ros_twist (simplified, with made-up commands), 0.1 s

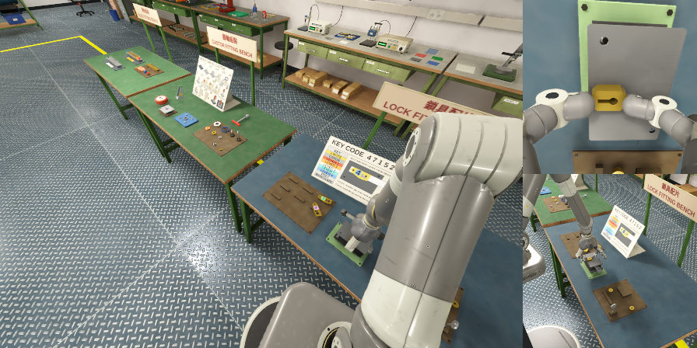R 478 11 89, 5 -1 -100, 97 -22 5, 25, tips 0 -26 158, 30 96 176, 0 22 161, -30 99 175. Base. Camera 6 196 902, 55 33 -77, 51 -86 0

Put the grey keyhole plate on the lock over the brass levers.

twist: {linear: {x: 0.002, y: -0.004, z: -0.007}, angular: {x: -0.04, y: -0.11, z: -0.01}}
gripper: {position: 0.010}
thumb: {thumb_x: 0.000, thumb_y: 0.000, thumb_z: 0.000}
index: {index_x: 0.000, index_y: 0.000, index_z: 0.000}
middle: {middle_x: 0.000, middle_y: 0.000, middle_z: 0.000}
ring: {ring_x: 0.000, ring_y: 0.000, ring_z: 0.000}
cmd_vel: {linear: {x: 0.000, y: 0.000}, angular: {z: 0.00}}
